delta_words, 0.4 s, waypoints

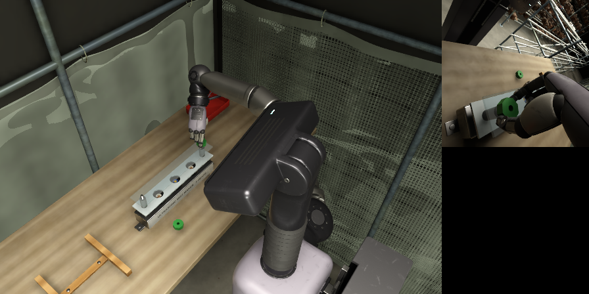R -68 844 870, -1 100 -1, -12 -1 -99, 15, tips 13 21 104, 13 58 106, 6 38 53, -8 36 47. Base. Camera 977, -1 71 71, 100 1 0

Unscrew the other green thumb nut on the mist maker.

R right 1 cw 39 tipright 1 open 7t500494500i501506500m500500500r500500500 B500500500
